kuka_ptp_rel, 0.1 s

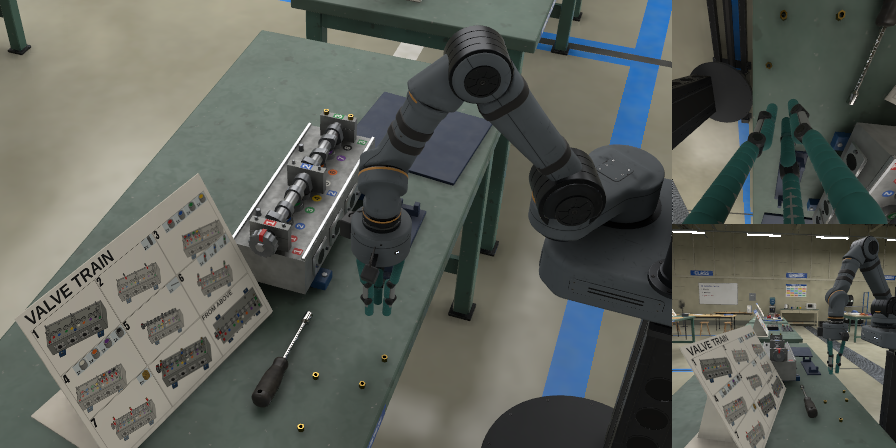R joints -60 37 29 127 -8 29 56, 411 251 76, 0 0 -100, 64 77 -1, 20. Torso joints 756. Base. Camera 58 1404 1320, 27 -70 -66, -93 -36 1

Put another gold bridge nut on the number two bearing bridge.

PTP_REL {A1 -1.15, A2 -1.74, A3 1.69, A4 -0.06, A5 0.71, A6 -1.84, A7 -2.54}
